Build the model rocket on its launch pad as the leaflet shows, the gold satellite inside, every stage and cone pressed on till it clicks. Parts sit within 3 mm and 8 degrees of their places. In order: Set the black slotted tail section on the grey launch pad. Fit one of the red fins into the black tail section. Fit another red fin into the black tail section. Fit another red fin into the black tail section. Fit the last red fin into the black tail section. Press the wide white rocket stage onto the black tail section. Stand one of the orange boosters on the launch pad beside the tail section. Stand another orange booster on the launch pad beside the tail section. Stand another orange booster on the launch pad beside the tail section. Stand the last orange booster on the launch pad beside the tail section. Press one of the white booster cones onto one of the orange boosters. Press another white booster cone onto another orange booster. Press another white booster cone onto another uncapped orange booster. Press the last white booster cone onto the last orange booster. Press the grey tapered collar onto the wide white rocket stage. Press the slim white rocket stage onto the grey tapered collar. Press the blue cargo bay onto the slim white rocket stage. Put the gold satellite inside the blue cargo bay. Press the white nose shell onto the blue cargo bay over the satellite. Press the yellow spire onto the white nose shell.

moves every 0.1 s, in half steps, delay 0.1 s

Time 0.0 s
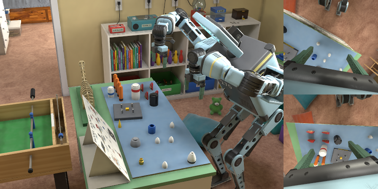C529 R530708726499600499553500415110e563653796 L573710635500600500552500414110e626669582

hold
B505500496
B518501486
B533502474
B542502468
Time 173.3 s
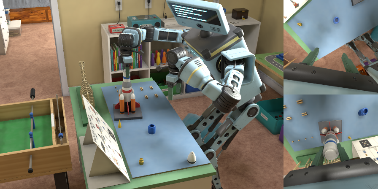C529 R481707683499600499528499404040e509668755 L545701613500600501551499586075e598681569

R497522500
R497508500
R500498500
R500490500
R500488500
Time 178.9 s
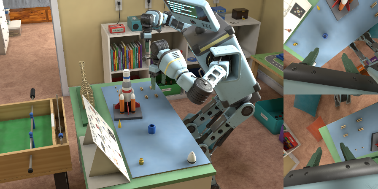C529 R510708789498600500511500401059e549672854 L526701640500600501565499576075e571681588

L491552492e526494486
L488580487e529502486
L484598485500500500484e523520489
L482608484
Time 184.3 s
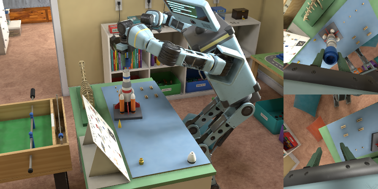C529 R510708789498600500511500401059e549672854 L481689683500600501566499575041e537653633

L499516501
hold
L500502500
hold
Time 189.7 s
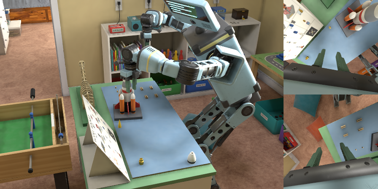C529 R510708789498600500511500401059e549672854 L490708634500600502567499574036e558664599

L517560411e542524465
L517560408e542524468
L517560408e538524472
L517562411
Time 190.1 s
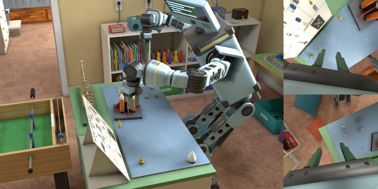C529 R510708789498600500511500401059e549672854 L494721614500600502567499574036e567670591

L516560410499502501500
L516560410
L519560410
L519560410
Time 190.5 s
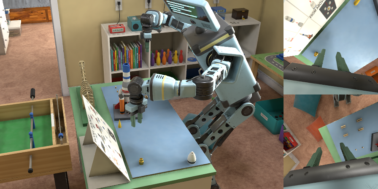C529 R510708789498600500511500401059e549672854 L498735594499600501568499574036e574676586

L517562411
L515562414
L514562427
L511558443
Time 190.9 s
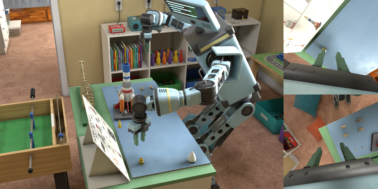C529 R510708789498600500511500401059e549672854 L502748575499600502567499574036e577682585

L508546464
L503532484
L500516494
L499506499500502500500
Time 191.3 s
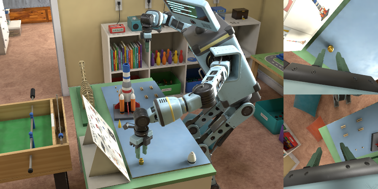C529 R510708789498600500511500401059e549672854 L504759566499600501567500574036e576686585

L500500500
hold
hold
hold
L500514500e493500502
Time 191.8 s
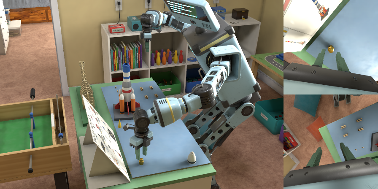C529 R510708789498600500511500401059e549672854 L504759566499600501568500573036e576686586

L500526500e489502503
L499526501
L500520503
L501512501
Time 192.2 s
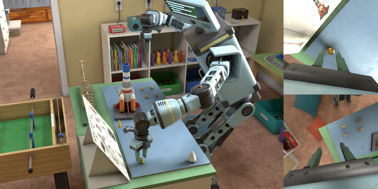C529 R510708789498600500511500401059e549672854 L503763566499600502568499573036e574686586

L500506500
hold
hold
L500500500499500499496
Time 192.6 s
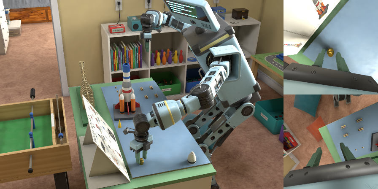C529 R510708789498600500511500401059e549672854 L504765566499600502568499573036e574687586

hold
L500500500500500500496
hold
L501500499500500500496
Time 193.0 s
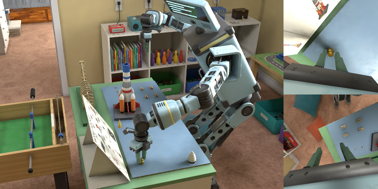C529 R510708789498600500511500401059e549672854 L504765566500600501568500573028e574687586

hold
L500500500500500500496
hold
L500500500500500500496
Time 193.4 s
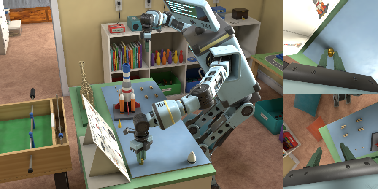C529 R510708789498600500511500401059e549672854 L504765566500600501568500573020e574687586

hold
L500500500500500500496
hold
hold
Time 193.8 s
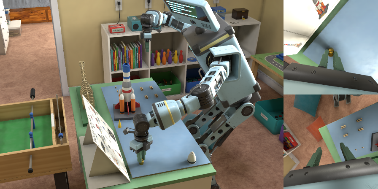C529 R510708789498600500511500401059e549672854 L504765566500600501568500573016e574687586

hold
L499478504
L497454516
L492436539
L488430562
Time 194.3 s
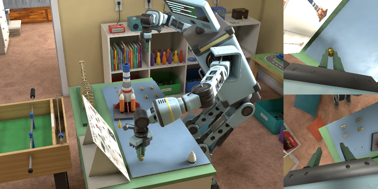C529 R510708789498600500511500401059e549672854 L503759569499600501568500573016e575685586

L485430575
L484434582
L484436585
L484438585
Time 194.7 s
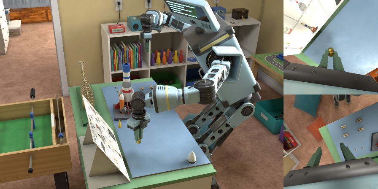C529 R510708789498600500511500401059e549672854 L500744585500600501568500573016e576680585

L484438585
L484438585e474470514
L482436583
L482436583
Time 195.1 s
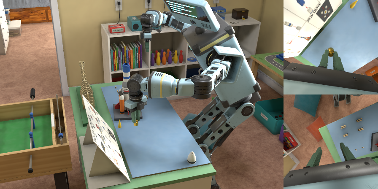C529 R510708789498600500511500401059e549672854 L496730604500600501568500573016e572675587

L485438583
L485438583
L484438585
L484438585
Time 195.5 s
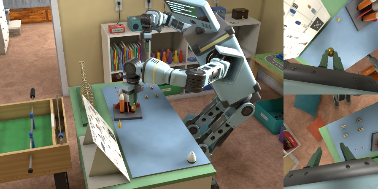C529 R510708789498600500511500401059e549672854 L493716622500600501568500573016e565669592

L482438583e461462541
L484438585
L485436583
L485438583
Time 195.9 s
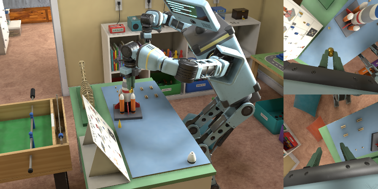C529 R510708789498600500511500401059e549672854 L489702640500600501568499573016e555661601

L484438585
L482438583
L484438585
L484440585
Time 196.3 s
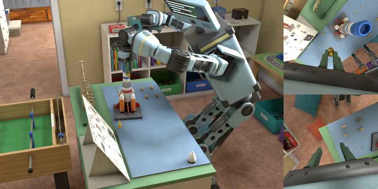C529 R510708789498600500511500401059e549672854 L485688659500600501568499573016e547654614

L485444586e472462580
L485454586e476468581
L486474576e480480571
L488500562
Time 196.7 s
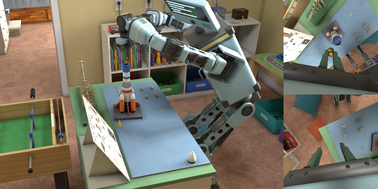C529 R510708789498600500511500401059e549672854 L482677678500600501569499573016e540646631

L492518536
L495524514
L499516501
hold
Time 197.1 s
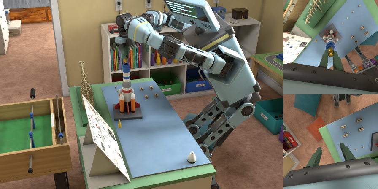C529 R510708789498600500511500401059e549672854 L480680684500600501568499573016e538647638

hold
hold
L500500500
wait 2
L503510500
L503520500
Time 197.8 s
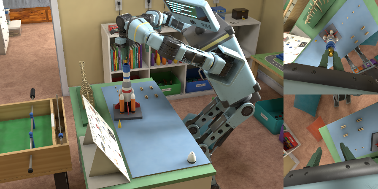C529 R510708789498600500511500401059e549672854 L480680684500600501568499573016e538647638

L501524499
L500524500
L500524500500502500500
L500524500
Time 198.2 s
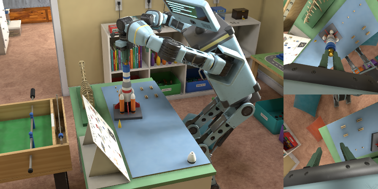C529 R510708789498600500511500401059e549672854 L481685684500600501568499573016e537649636

L500516500
hold
hold
hold
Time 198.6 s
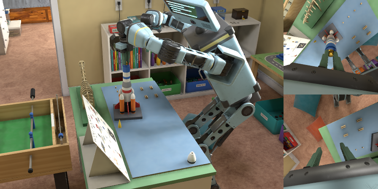C529 R510708789498600500511500401059e549672854 L481688684500600501569499572016e537651635

L500506500501500499519
hold
L500502500
hold
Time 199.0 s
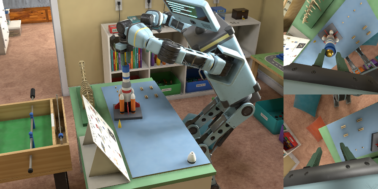C529 R510708789498600500511500401059e549672854 L481688684500600501569499572035e537651635

hold
hold
L500482500
L501466496
L517472478
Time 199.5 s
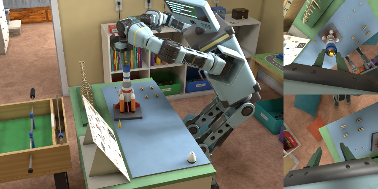C529 R510708789498600500511500401059e549672854 L481686684501600501569499572035e537651635

L534494455
L546516434
L554534425
L558542423500500500500e551518406
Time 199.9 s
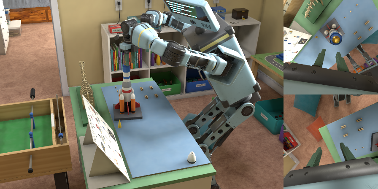C529 R510708789498600500511500401059e549672854 L489686673500600501569499572035e542650625

L558544423500500500525
L558544423
L558546423
L556546422
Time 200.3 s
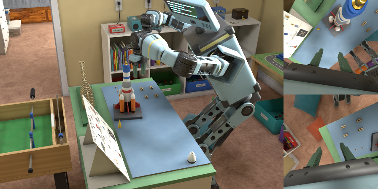C529 R510708789498600500511500401059e549672854 L502696656500600501569499572056e554655605

L555546423
L556544424
L558544423
L558544423
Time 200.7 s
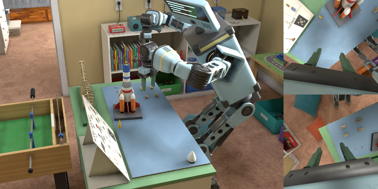C529 R510708789498600500511500401059e549672854 L515706640500600501569499572060e569664591

L558546423
L558546423
L556544422
L556544422
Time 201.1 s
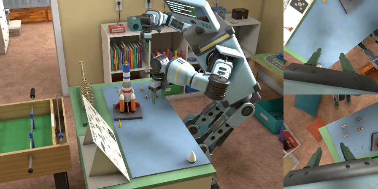C529 R510708789498600500511500401059e549672854 L527716623500600501569499572060e588672581

L558546423
L558546423
L558544423
L558544423
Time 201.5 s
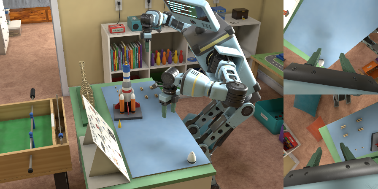C529 R510708789498600500511500401059e549672854 L540726606500600502569499572060e609679578

Re499500501 L558544423e581524508
L558546423e576526514
L556546424e569524516
L556546424
